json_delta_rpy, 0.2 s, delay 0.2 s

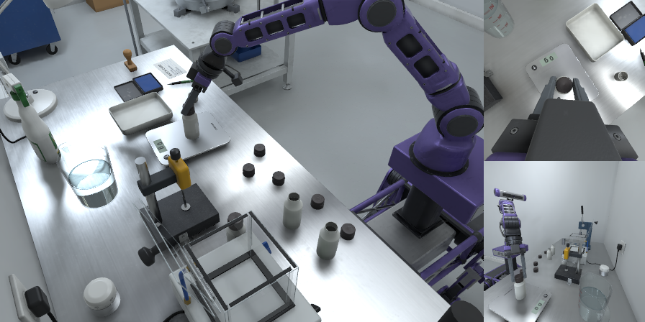R 557 -461 128, 38 -32 -87, -66 -75 -1, 33. Camera 896 394 804, -36 -61 -70, -84 54 -3

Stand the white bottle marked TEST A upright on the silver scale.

{"arm": {"position": {"x": 0.0, "y": 0.1, "z": 0.0}, "grip": 0.35}}
